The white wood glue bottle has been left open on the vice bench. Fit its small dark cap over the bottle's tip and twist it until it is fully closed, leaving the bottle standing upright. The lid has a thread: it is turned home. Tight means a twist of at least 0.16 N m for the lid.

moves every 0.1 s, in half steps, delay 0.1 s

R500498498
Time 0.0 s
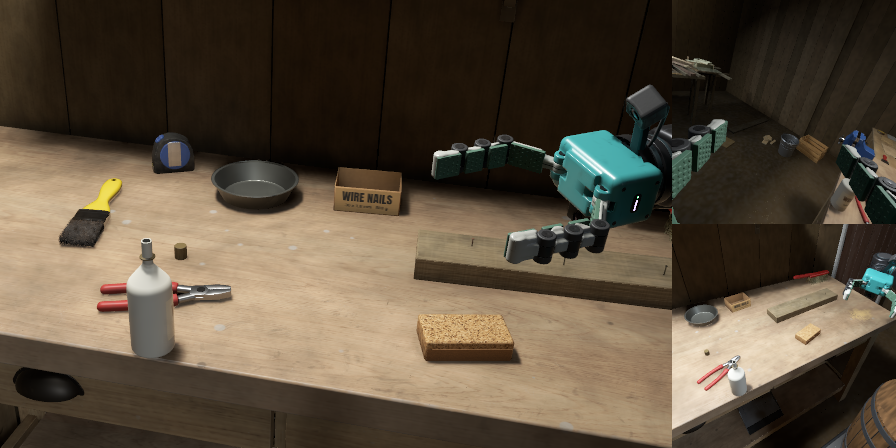C528 R533571395407507465464489593116

R493500509501506496500
R480504523503516492500
R463508545504528484500
R448514567505542477500
R438518580506550473500
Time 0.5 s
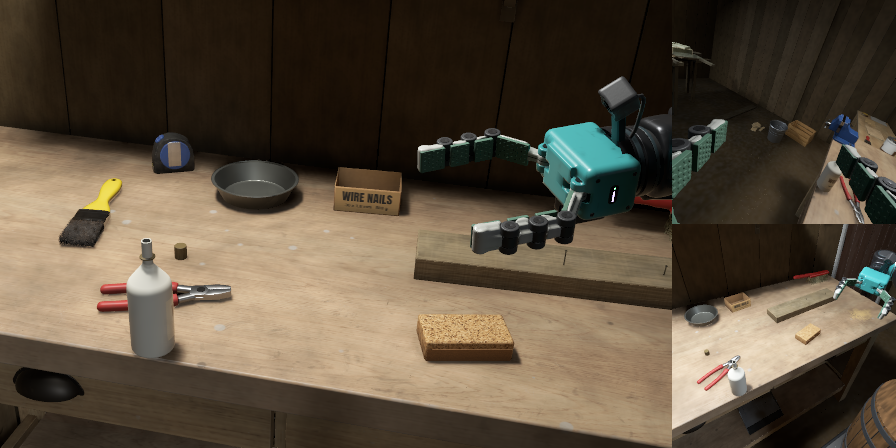C528 R527572403403516480478490597116

R438522582504554470500
R439526584500554470500
R442526583498554471500
R442526583496554471500
R442528581492552473500
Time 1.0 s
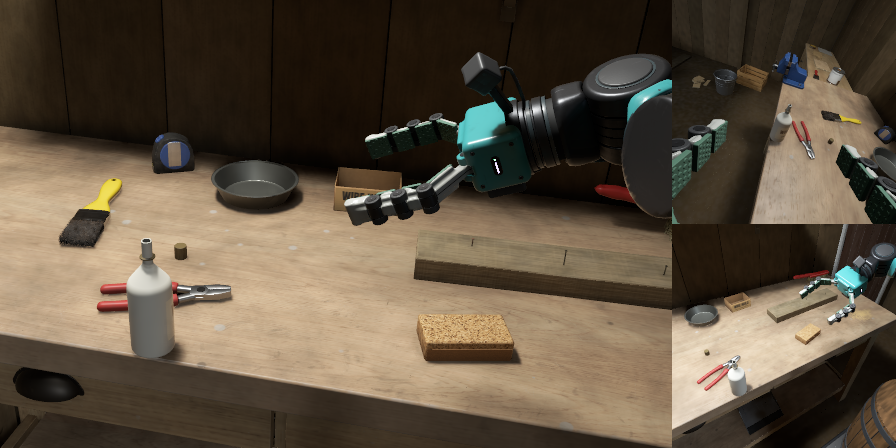C528 R510580426412542524521490597116

R450524570493546477500
R462518553494536483500
R477508531495524489500
R490502513
hold
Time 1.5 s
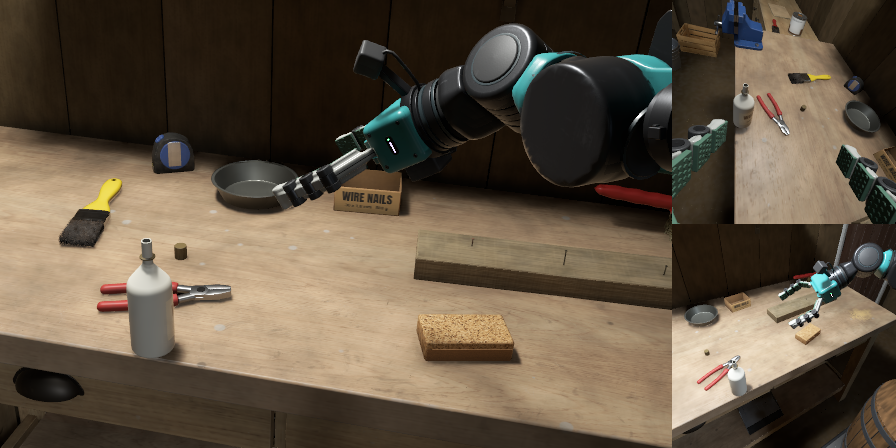C528 R499585440432558545549490586116

hold
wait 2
R500496498
hold
R503496496
hold
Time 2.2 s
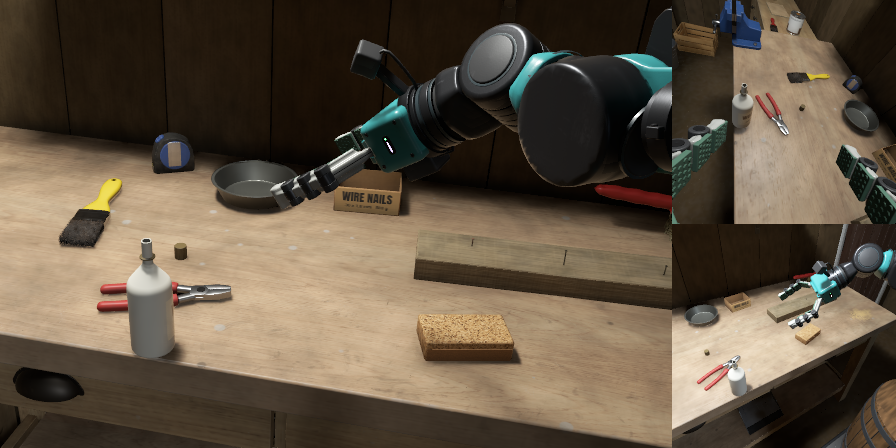C528 R499585440432558546550490586116

hold
R498498502
R488502512
R476506529502502500496
R458514551502504500500
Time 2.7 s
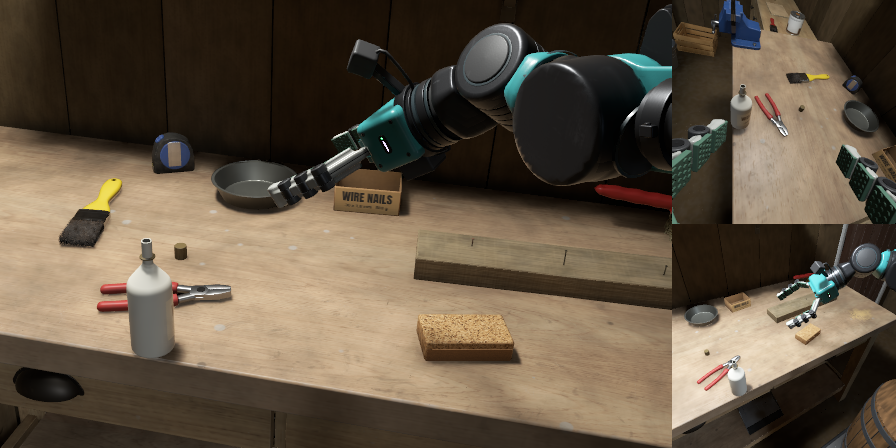C528 R498586442432557546550490586116

R444522565500506500477
R439530572498508500500
R441534570498512500460
R443536571500514502460
R446540569500514502460
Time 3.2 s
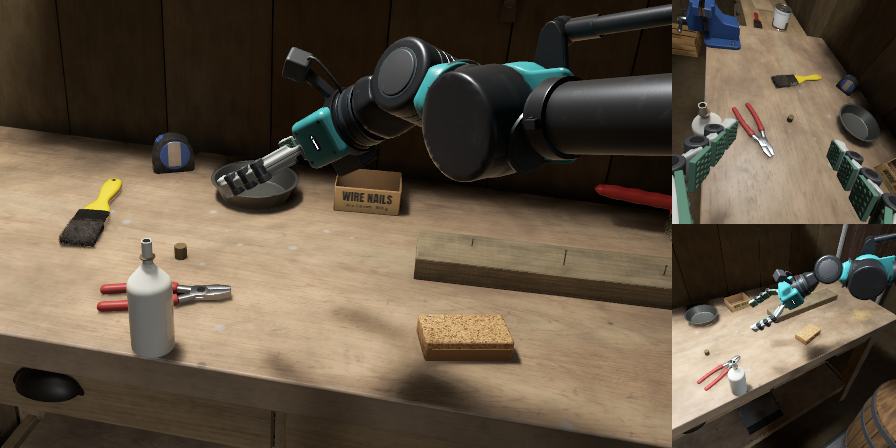C528 R482594461436558551557490582093

R446544567498514502467
R446548565498514502479
R449550563497512504500
R451554562497510504500
R453558558497504504500
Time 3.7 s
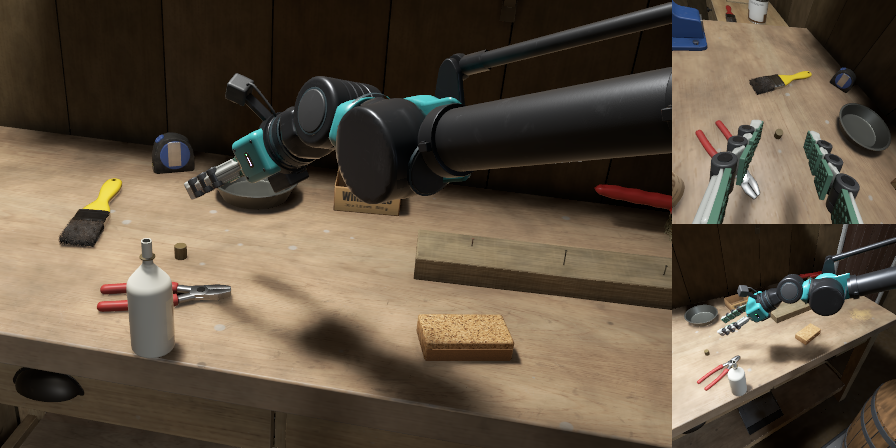C528 R467608480441557557566494575050

R454562554497500504500
R461560547495498503500
R471556536495498503500
R480542523497498504500
R490528515497498504500
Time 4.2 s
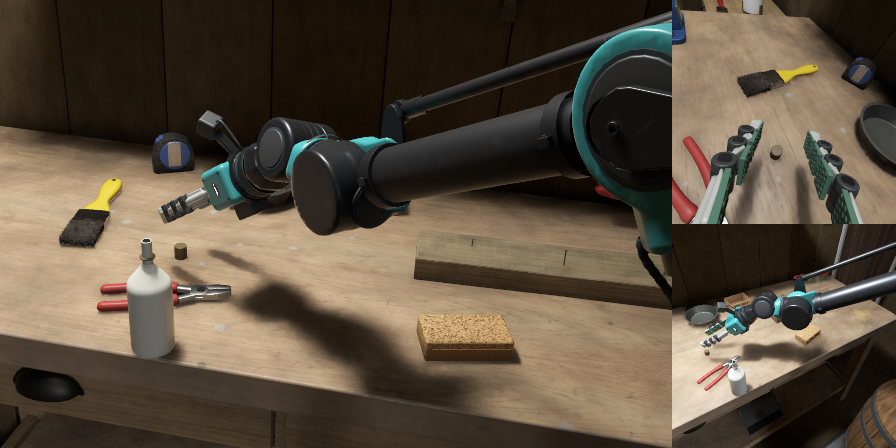C528 R456625493439557555566498575050

R497512506
hold
R501496496
hold
hold
hold
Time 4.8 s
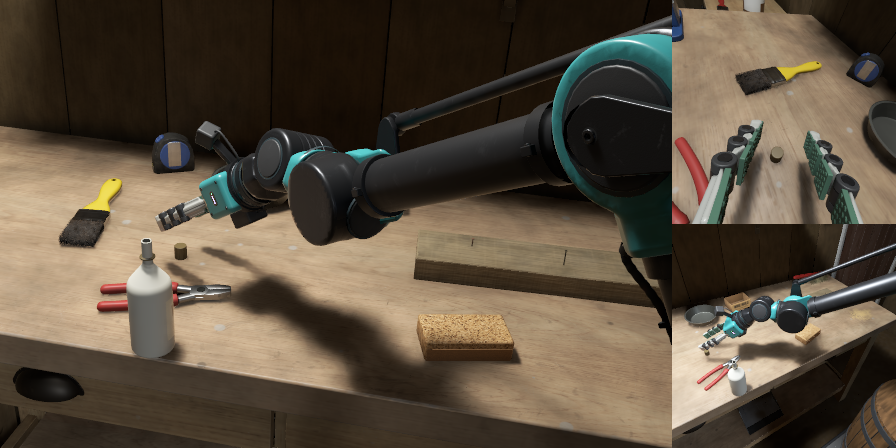C528 R455628495438557554566500575050

hold
R502494498
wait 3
R500510498500500500484
R500524498
R498532498
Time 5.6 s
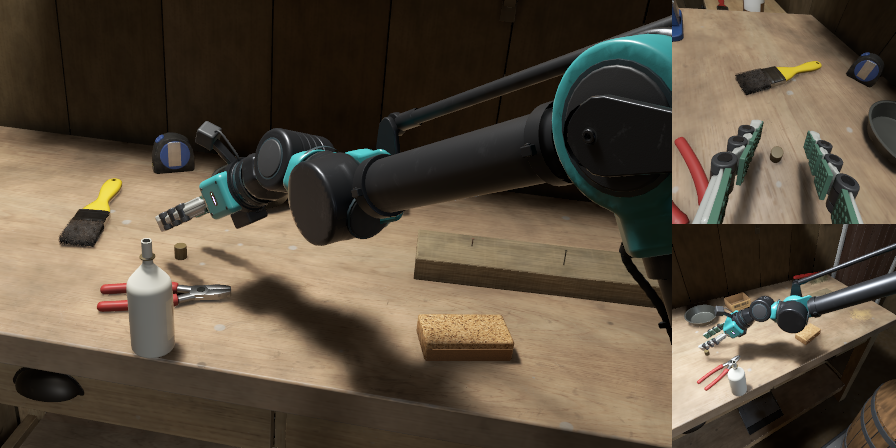C528 R455629495438557554566500575050

R500534498
R500534498
R502528500
R502520498
R502512498
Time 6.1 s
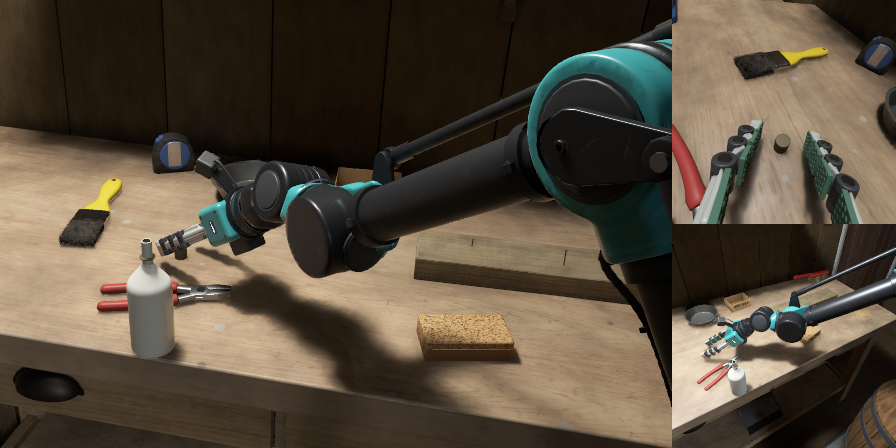C528 R455639495438557554566500575050

R500504498
hold
R502496498500500500466
hold
hold
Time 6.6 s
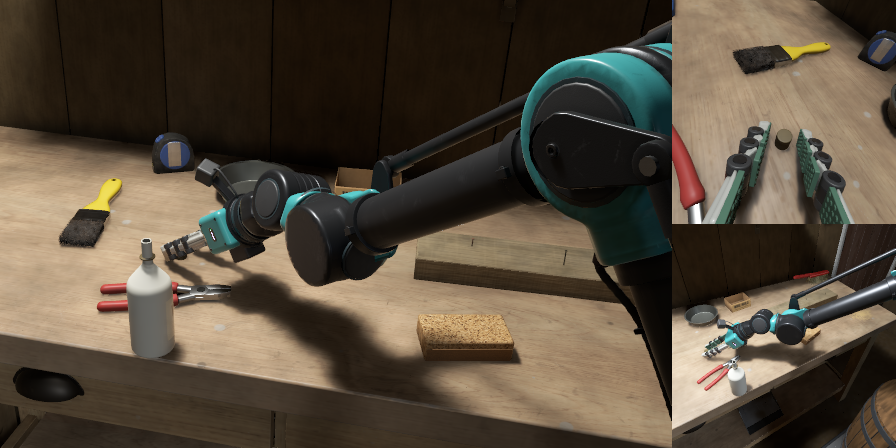C528 R455641495438557554566500575029

hold
hold
hold
R501476496
R501454492
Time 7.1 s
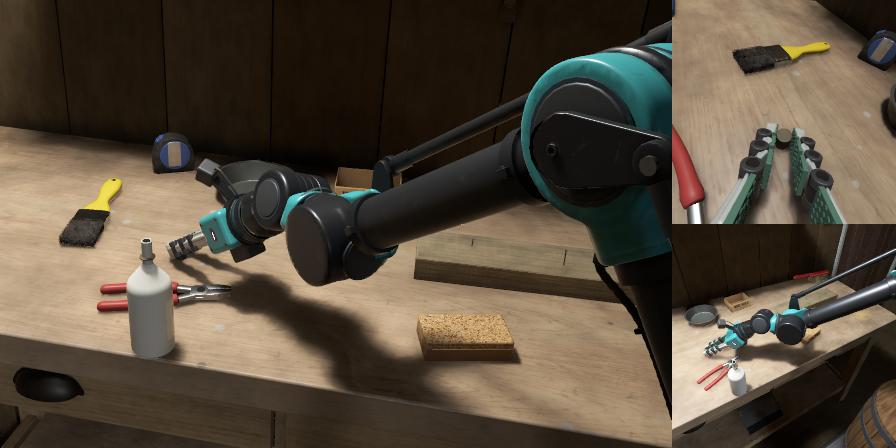C528 R455641495438557554566500575017

R503426478500498500500
R503404466500494500500
R503398452502490502500
R504404444502486502500
R505410434502484502500
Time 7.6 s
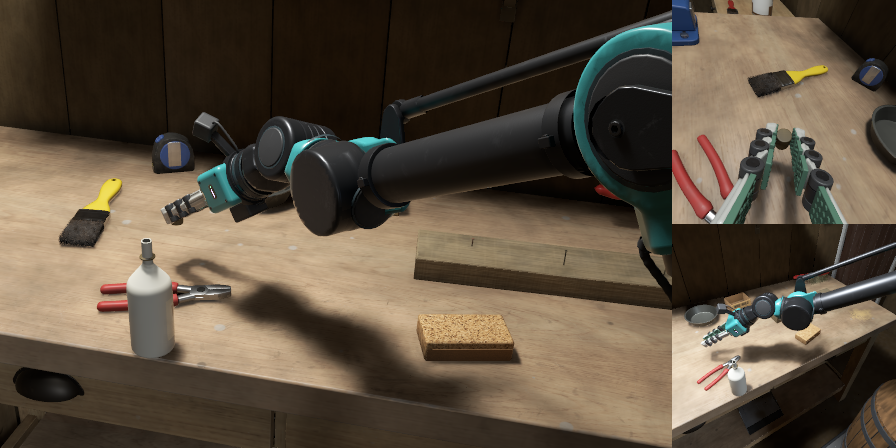C528 R455621488436558551563500578017

R505416424500484502500
R504426416500482500500
R505434410502482500500
R506446402500480502500
R507458398500478502500
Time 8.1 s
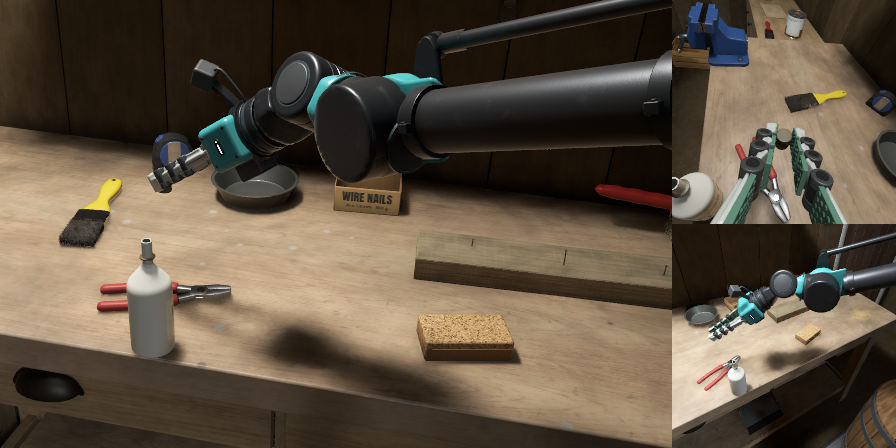C528 R456600467429558541550499587017

R506474404500478502500
R504488414500478500500
R503498438500480500500
R501504462498484500500
R503504482
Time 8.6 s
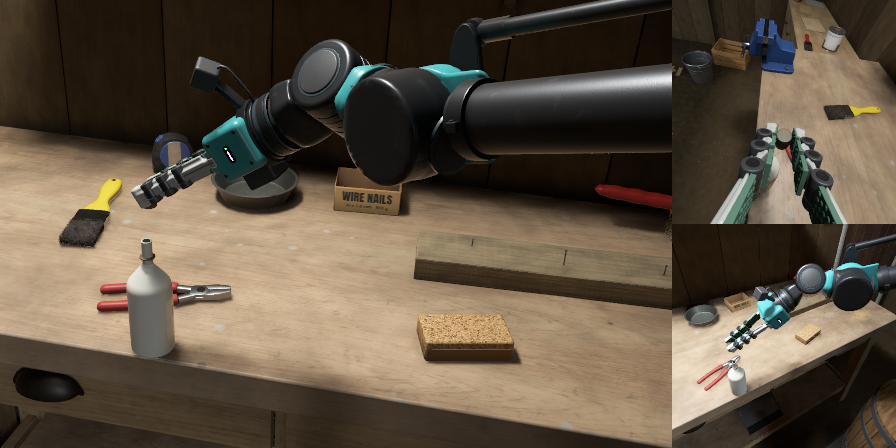C528 R457595444423557527533499594017

hold
hold
hold
hold
R498508500
R496520499
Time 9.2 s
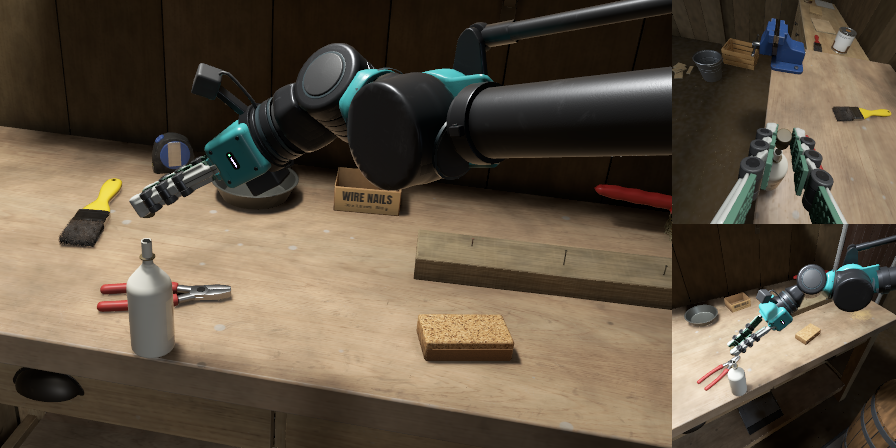C528 R457595442422558524529500596017

R498526500
R500524500
R502520500
R502516498
R502512498
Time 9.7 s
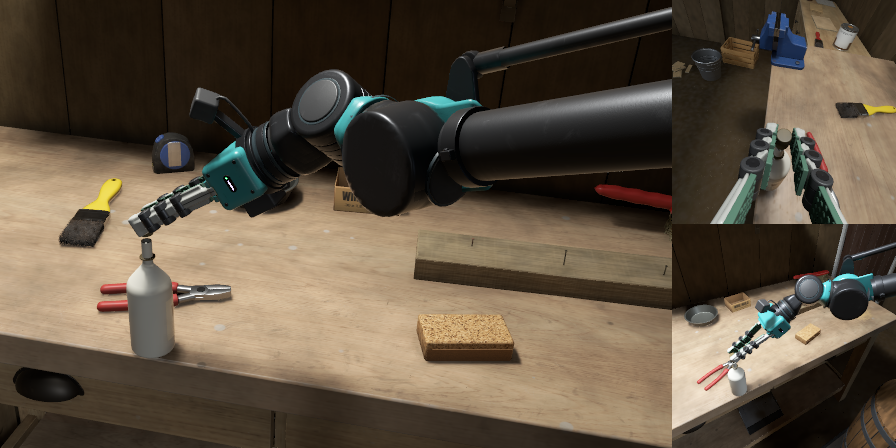C528 R456602442422557524529500596017

R500508498
R500506498
R502506498
hold
hold
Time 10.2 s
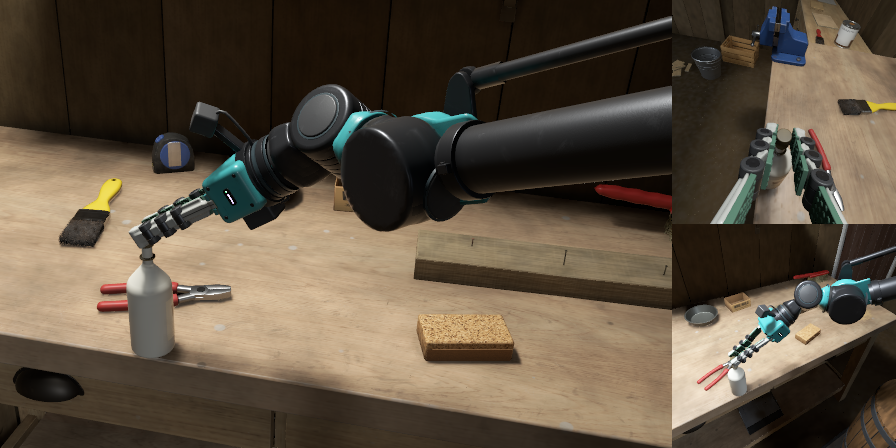C528 R456606442422557524529500596017

R500498498
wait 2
R502496498
R502500498
R504504499
R502504498500500500513
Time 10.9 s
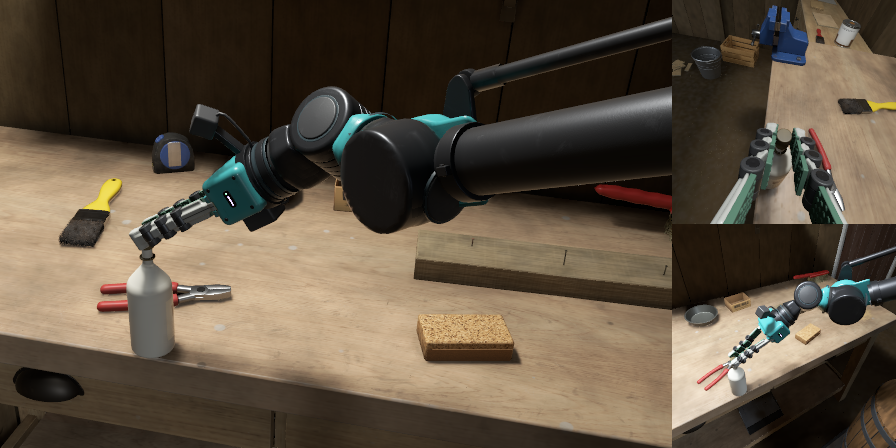C528 R456606442422558524529500596017

R502502498
hold
R502496498
hold
hold
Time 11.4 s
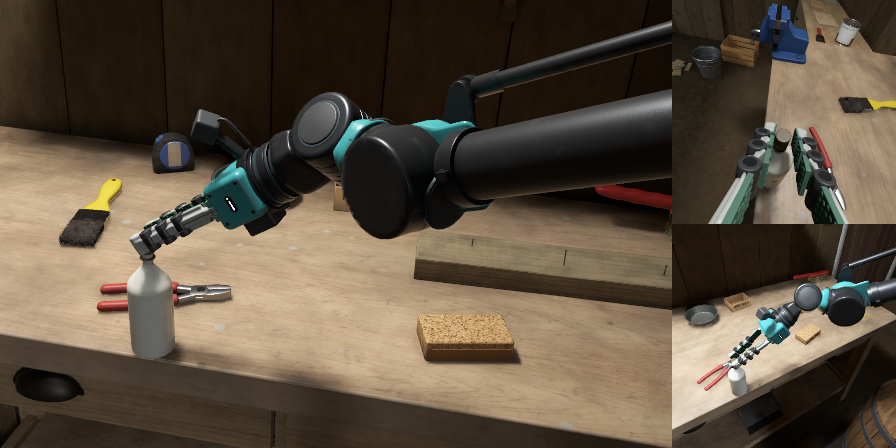C528 R456607442422558524529500596025

R500496498499498494500
R498494500495498479500
R498492500490500468500
R498490498489500466500
R496492497491500466500
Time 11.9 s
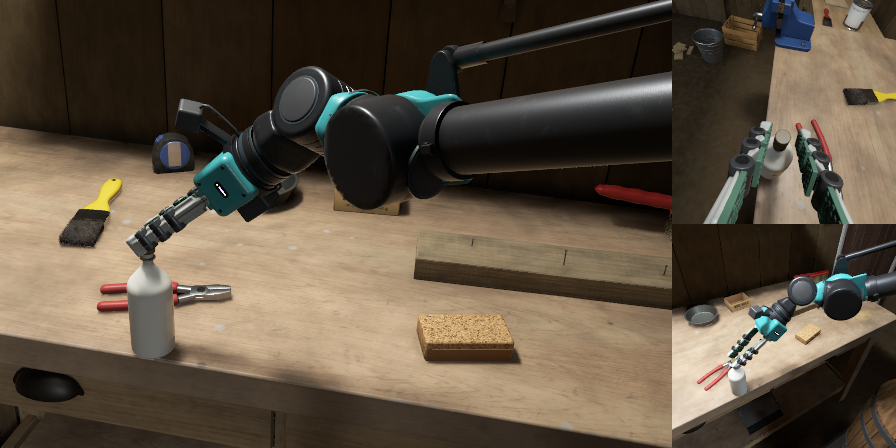C528 R456607442430569521529500596030

R498494500491500466500
R498496500491500466500
R498496500491500466500
R498498500491500466500
R498500500491500466500
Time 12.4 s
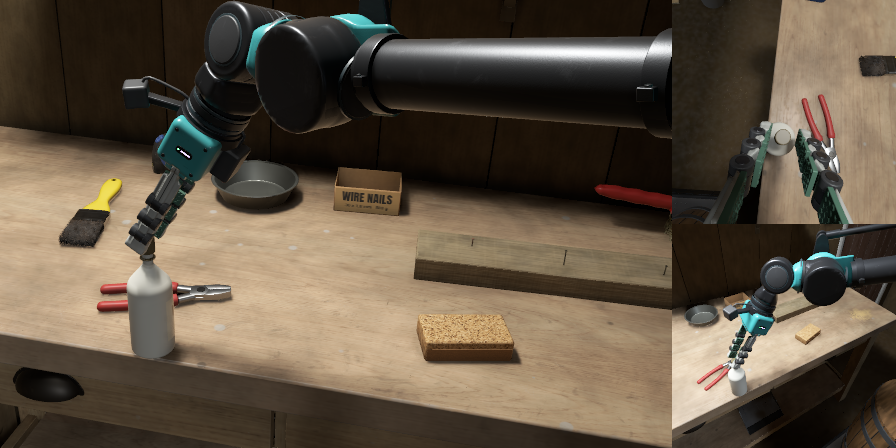C528 R455606442456589513529500596030

R498500500491500466500
R498502498489500464500
R500502498489502464500
R500504500491500466500
R498502498493474475500
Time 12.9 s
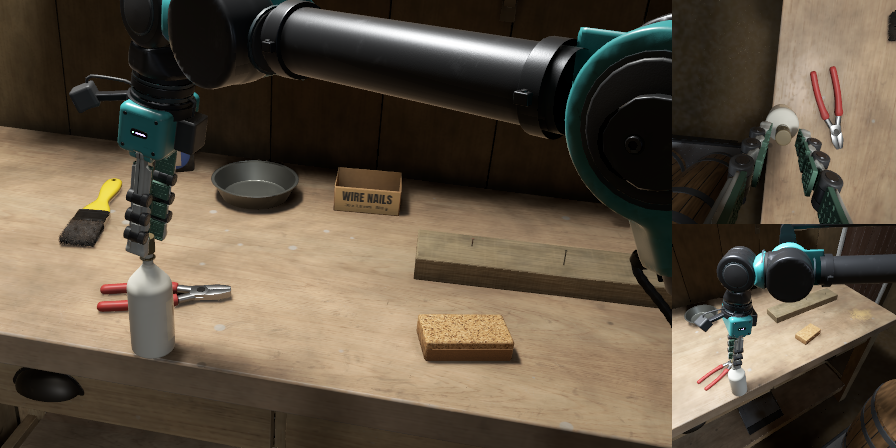C528 R454607443488599504529500596030

R500500498498432488500
R502498498501402496500
R502496498502394500500
R500496498500392500500
R502498498500392500500
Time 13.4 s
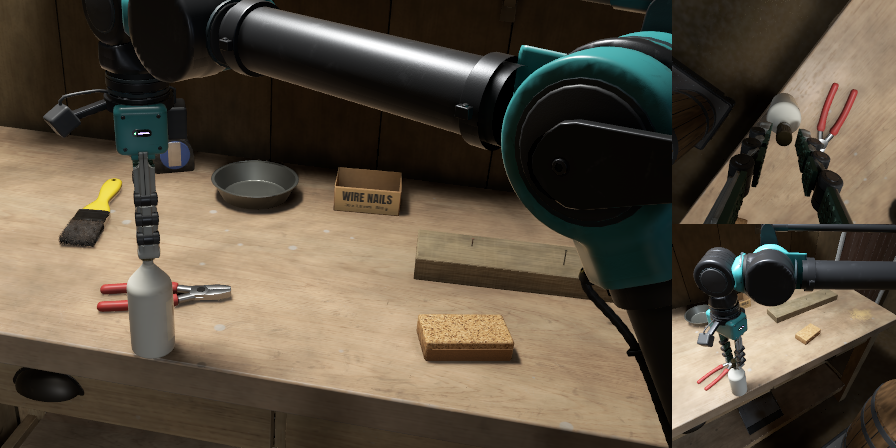C528 R454608443500600500465499594030

R500498498500392500500
R502496498502392500500
R502496498502392500500
R503496496500392500500
R500496498500392498500
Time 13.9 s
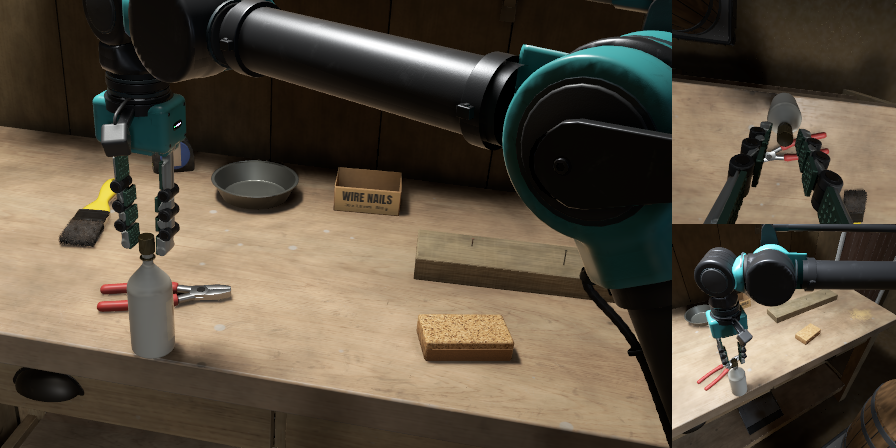C528 R454608443499600501402499518030

R500496498500392500500
R502498498500392500500
R502498498502392500500
R502496498502392500500
R502496498500392500500
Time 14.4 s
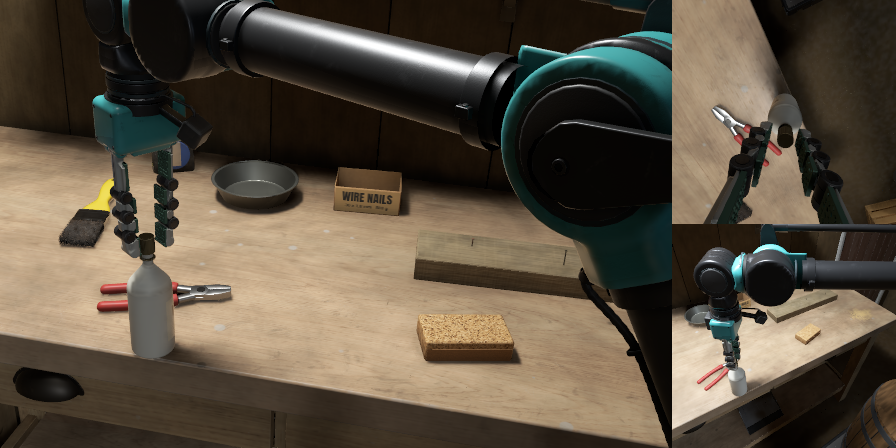C528 R454608443499600500434500425030

R502496498500394498500
R500496498502394500500
R500496498500392500500
R502496498500392500500
R502498498500392500500
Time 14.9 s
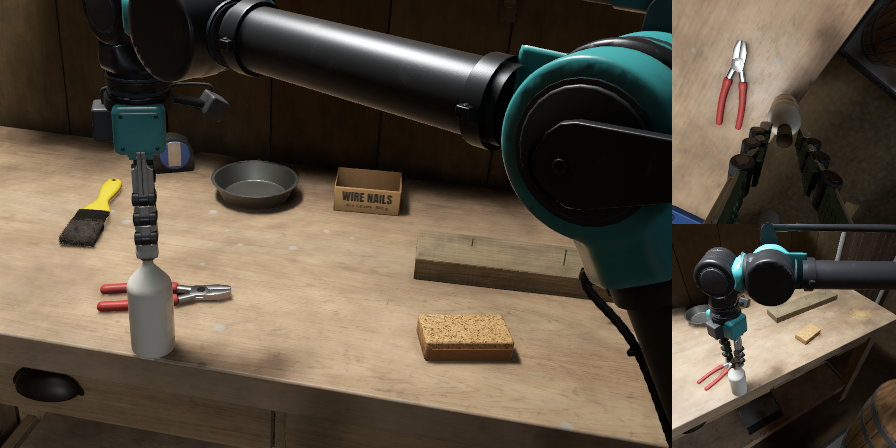C528 R454608443500600500530500405030

R503498496502392500500
R502496498502392500500
R502496498500392500500
R502496498500416500500
R502496498500460500500
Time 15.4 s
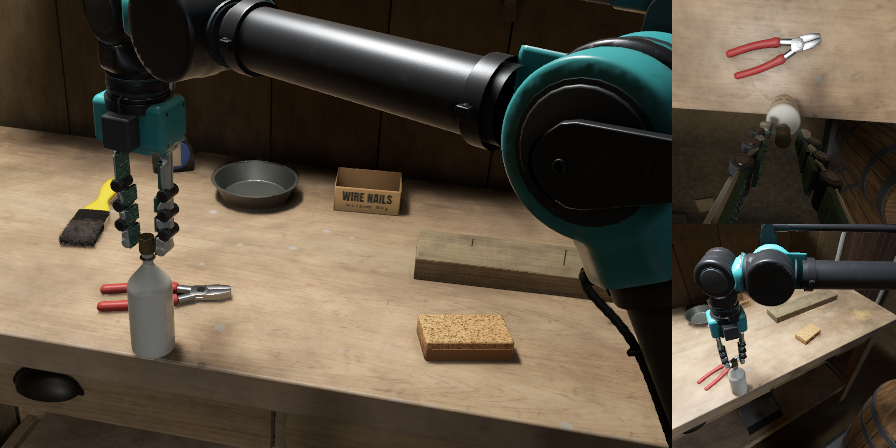C528 R454608443500600500597500477030

hold
hold
R500496498502502500470
hold
R503498496500500500500
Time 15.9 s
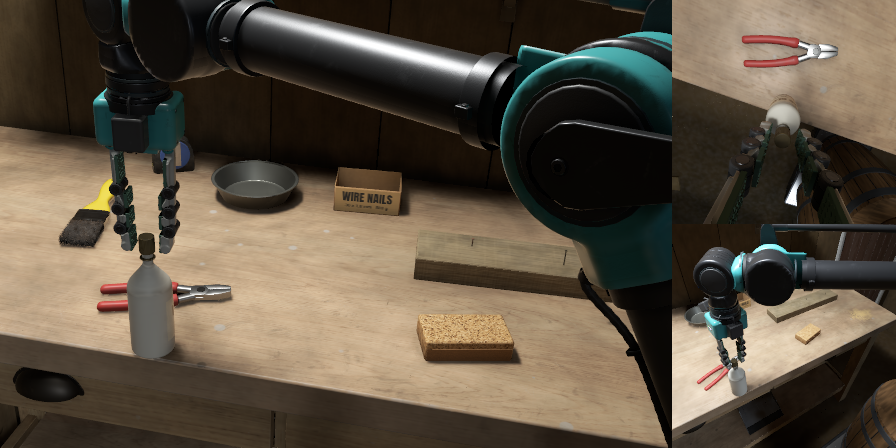C528 R454608443500600500600500494030

hold
R502496498
hold
hold
hold
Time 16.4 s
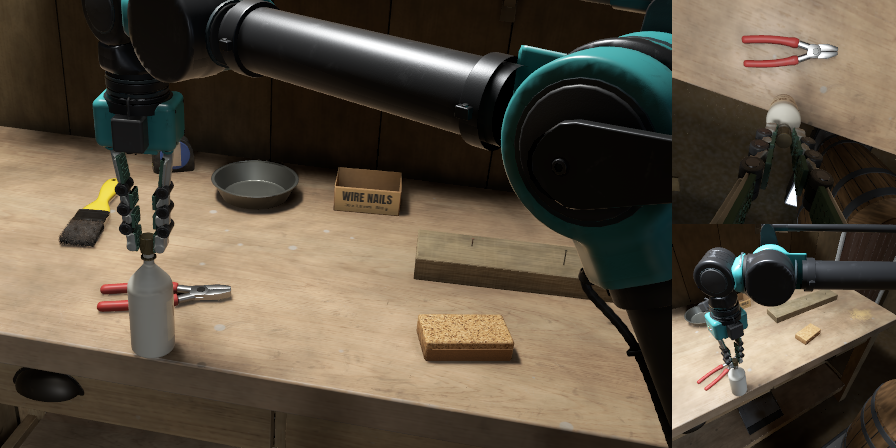C528 R454608443500600500600500494017

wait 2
R500500498
R500504498
R502510498500514500500
R502514498500542500500
R502516498500564500500
R500518500500576500500
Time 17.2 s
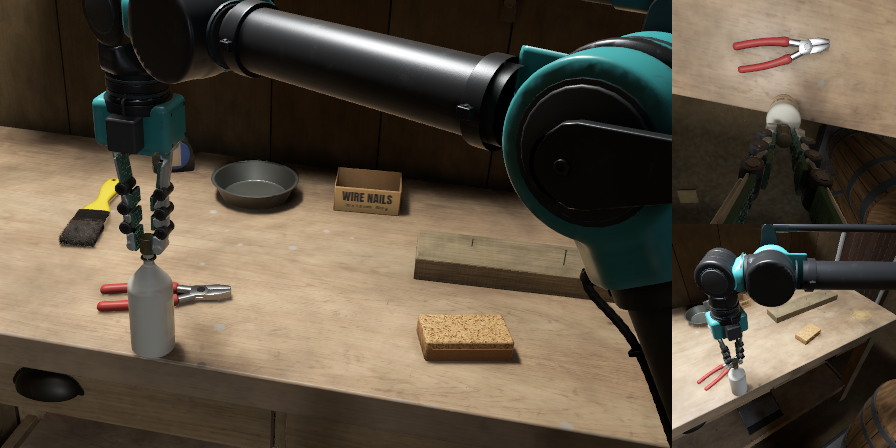C528 R454608443500600501596500474017

R500518500500580500500
R502518498500582500500
R502518498500584500500
R502518500500584500500
R500518500498582500500
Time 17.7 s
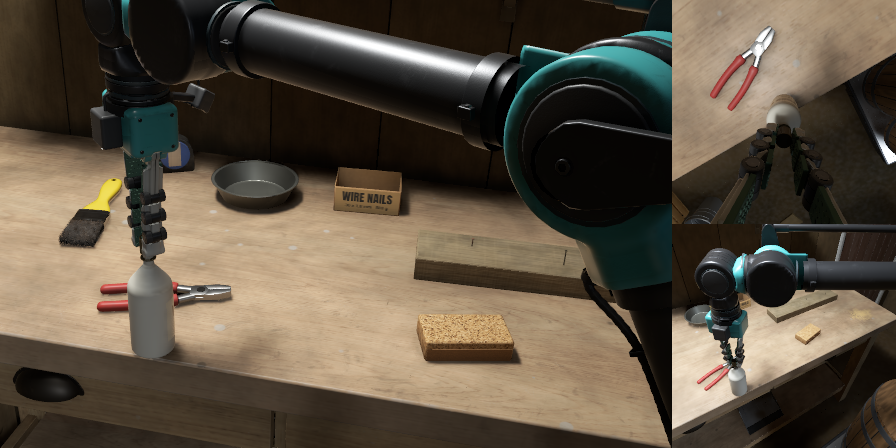C528 R454608442500600501551501414017

R500518500498582500500
R502518500500584500500
R502518498500584500500
R502518500500582500500
R500518500500582500500
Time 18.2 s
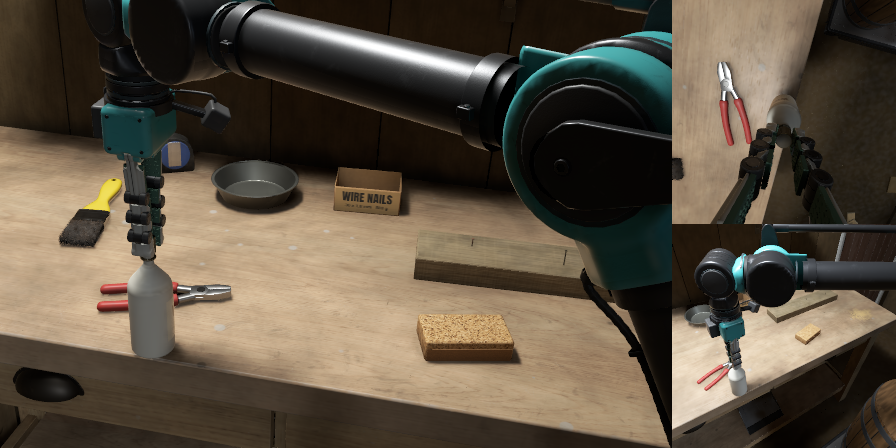C528 R454608442500600500476500403017

R500518500500584500500
R502516500500584500500
R502518500500582500500
R502518500500582500500
R502516500500584500500
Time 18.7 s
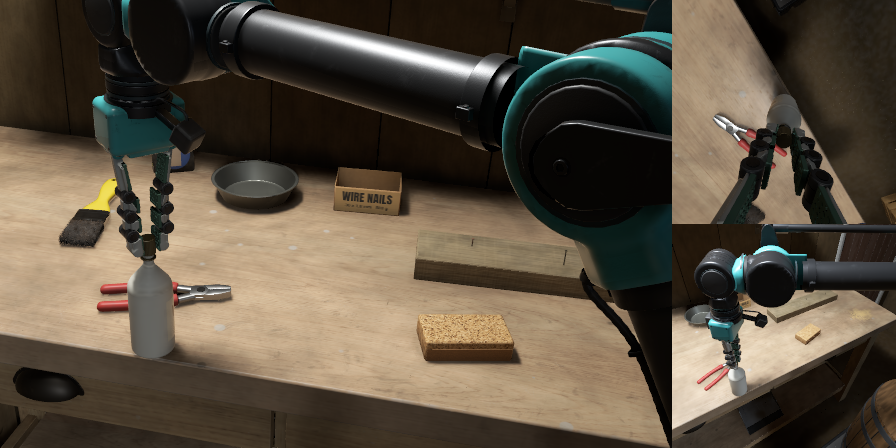C528 R454608442500600500415500448017

R502516500500584500500
R502518500500584500500
R502518500500582500500
R502516500500582500500
R502516500500584500500
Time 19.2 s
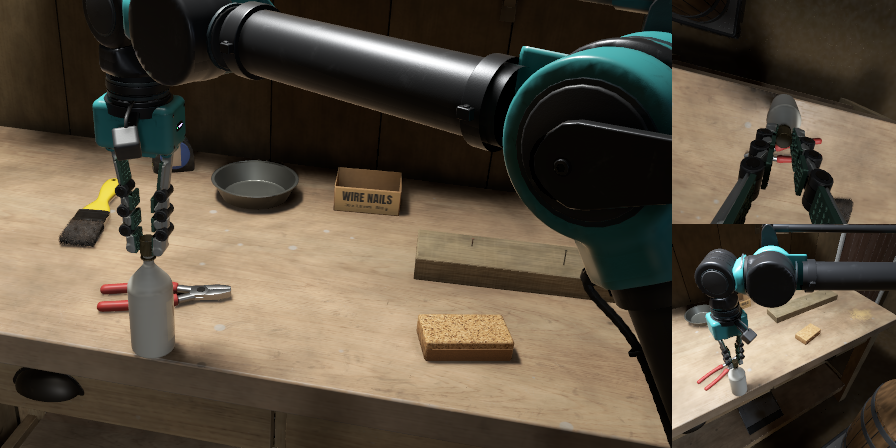C528 R454608442499600500403499523017

R502516500500584500500
R502516500500582500500
R502518500500582500500
R502518500500584500500
R502516500500584500500
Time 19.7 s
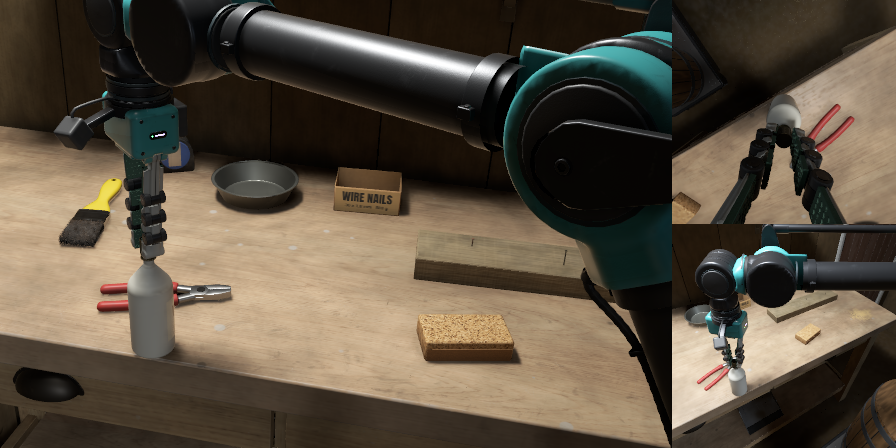C528 R454608442499600500447499585017

R502516500500582498500
R502518500500570498500
R500518498500558500500
R500518500500544502500
R500518500500532500500
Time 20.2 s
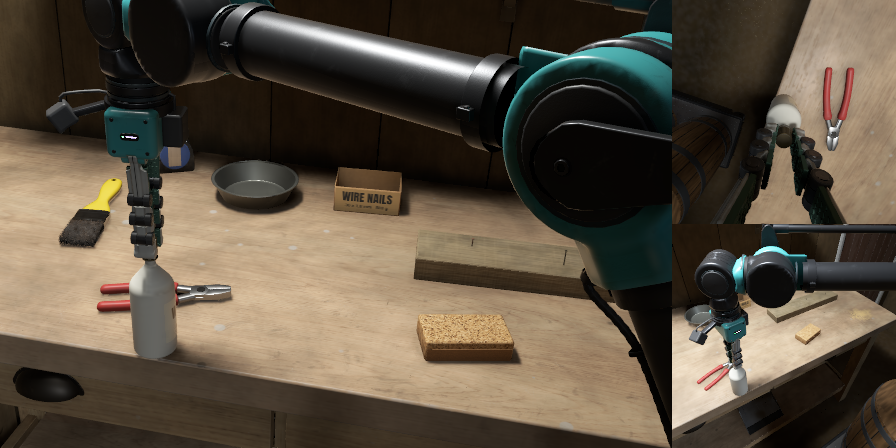C528 R454609442500600500509500600017

R500518500500518500500
hold
hold
R500498500
R500500500500502500517
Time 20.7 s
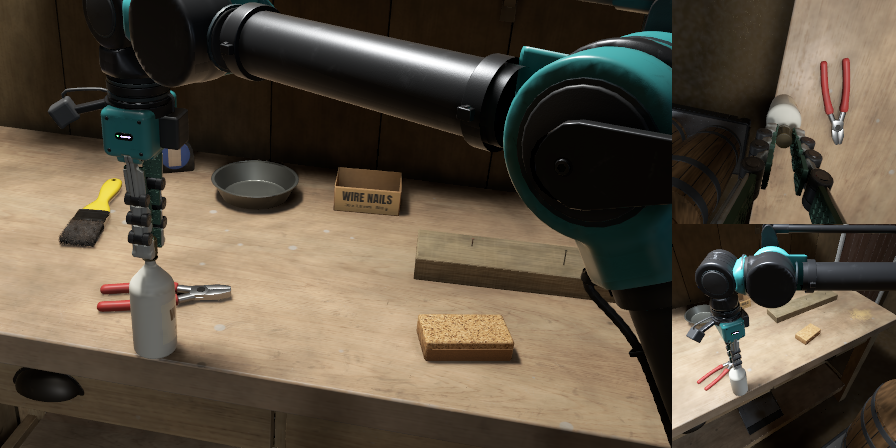C528 R454609443500600500519500598017

hold
hold
hold
hold
hold
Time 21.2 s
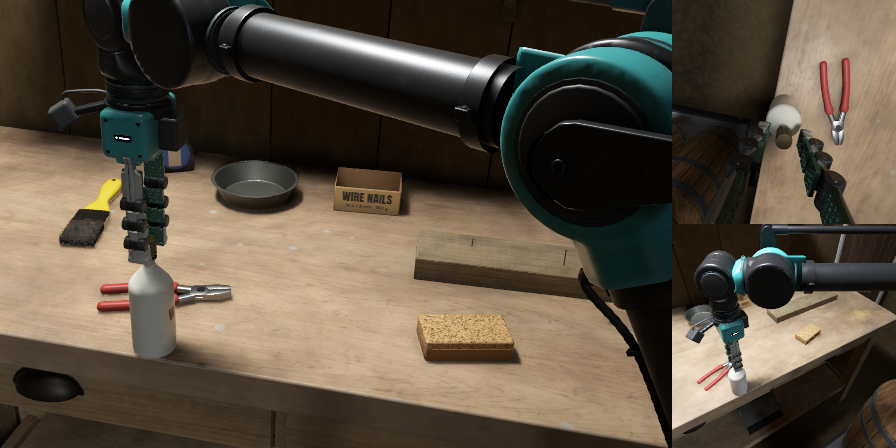C528 R454609443500600500520500598034

R500492498500500502518
R503474496503500505500
R505454497509500509530
R507446495516500516500
R507448493521500523526
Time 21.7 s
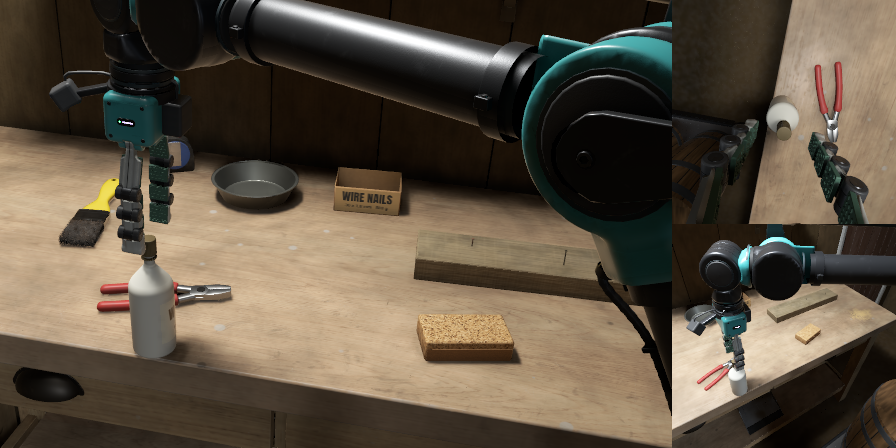C528 R454603443495600505520496598067

R512452490524500528500
R514456486526500528530
R516460484526500528500
R519462482526500528521
R523466479524500528500
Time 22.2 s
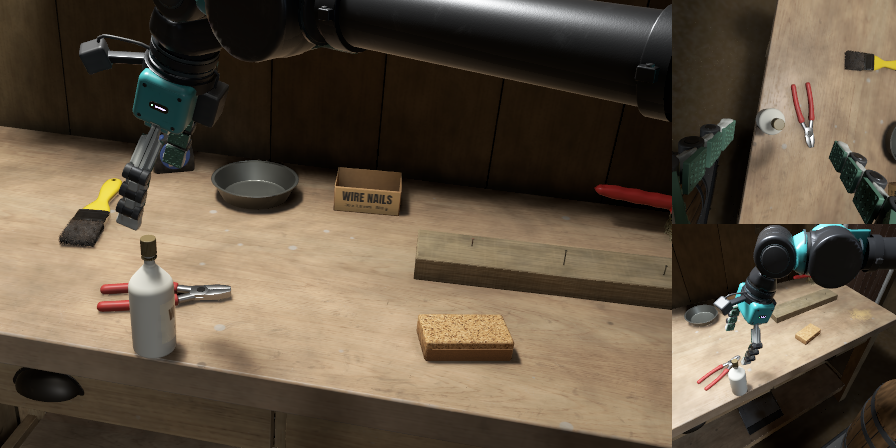C528 R457591440471592527523479595106

R526470475524500528500
R530474472524500528500
R533476470524500528500
R535480469526500528500
R537484467525500526500
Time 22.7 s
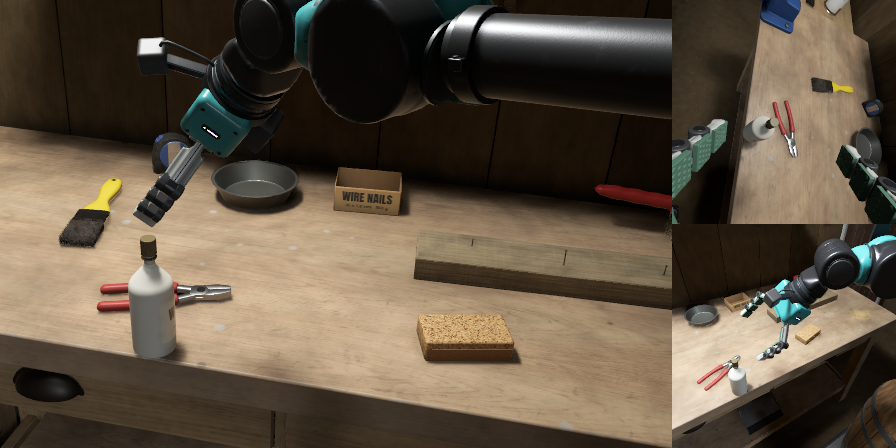C528 R465585433449573546530465588116

R533488468519500521500
R523492477514500516500
R512496488
R505498495502500502500
hold
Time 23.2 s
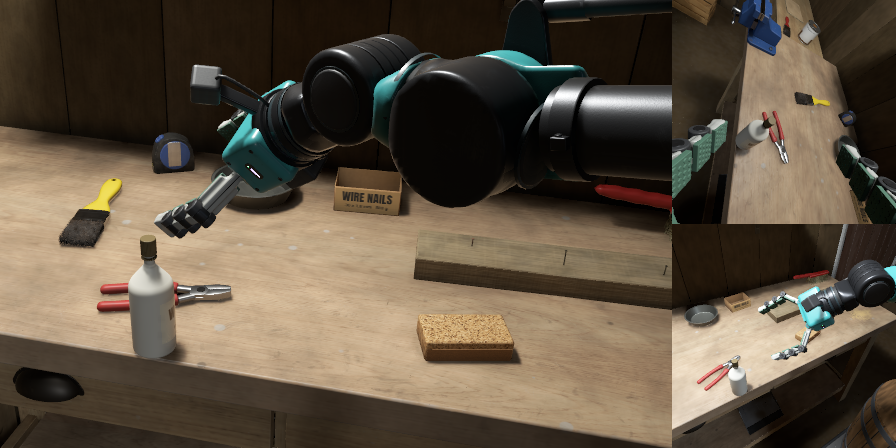C528 R471583427440557555536458583116

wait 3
R500498500
hold
hold
R500498498
hold
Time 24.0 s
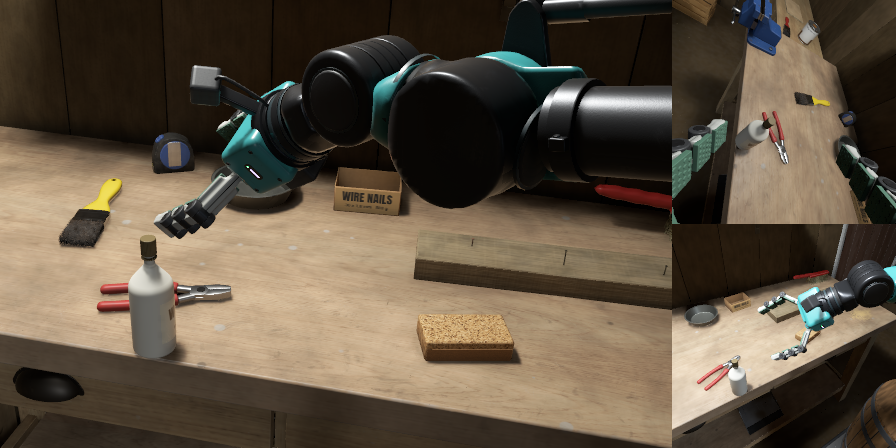C528 R471583427440557555536458583116

hold
hold
hold
hold
hold
